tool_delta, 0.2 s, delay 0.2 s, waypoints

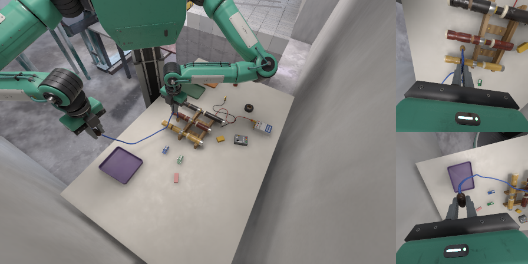R -318 534 337, 1 100 0, 53 0 85, 18. L -73 663 566, 0 100 0, 87 0 -50, 4. Base. Camera 822, 5 83 55, 100 -6 0

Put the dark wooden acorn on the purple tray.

R500500540500500500482 L456503530500500500496 B500501500
